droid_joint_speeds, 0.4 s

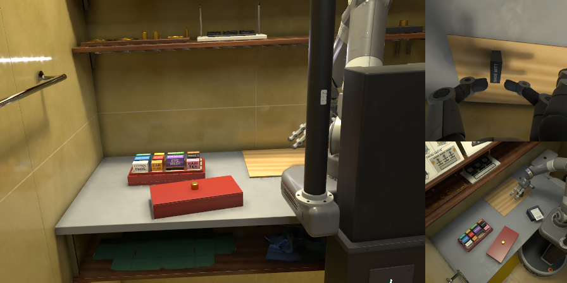R joints 40 16 27 124 -17 35 -104, 524 -112 110, 21 0 -98, 5 100 1, 31, tips 0 -28 158, 30 124 157, 0 26 160, -30 125 157. Torso joints 720. Camera -865 492 606, 95 -11 -31, -13 -99 -4

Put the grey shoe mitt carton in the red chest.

[-0.04, 0.13, -0.05, 0.03, -0.03, -0.17, 0.12, 0.80, 0.000, 0.000, 0.000, 0.000, 0.000, 0.000, 0.000, 0.000, 0.000, 0.000, 0.000, 0.000, 0.000]
